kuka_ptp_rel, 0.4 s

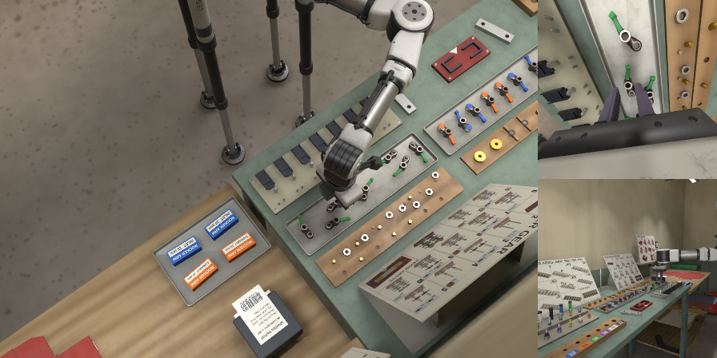R joints -45 87 91 100 -87 -90 -157, 751 -50 906, -1 0 -100, 98 20 -1, 27. Torso joints 674. Base. Camera 1161 -326 2236, -36 10 -93, 40 92 -5

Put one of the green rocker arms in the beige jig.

PTP_REL {A1 -0.06, A2 -1.79, A3 1.52, A4 -0.30, A5 2.04, A6 1.21, A7 0.72}
